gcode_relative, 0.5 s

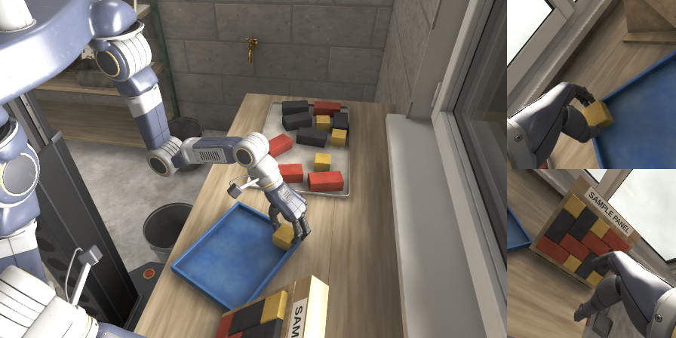R 340 -358 176, 0 0 -100, 100 0 0, 96, tips 15 -12 123, 21 106 124, 4 106 125, -13 107 122, -28 104 102. L 499 59 47, 0 0 -100, -91 42 0, 43, tips 16 -17 125, 24 -75 125, 6 -75 125, -10 -43 56, -22 -42 51. Base. Camera 572 -522 775, -19 73 -66, 98 21 -4

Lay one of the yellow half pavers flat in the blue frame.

T2 G91 G1 X-0.7 Y-0.8 Z0.0 A0.0 B0.0 C0.0 S48.5
T2 M100 (thumb) -4.0 47.2 16.3
T2 M100 (index) 2.0 -26.1 6.0
T2 M100 (middle) 0.8 -25.0 8.1
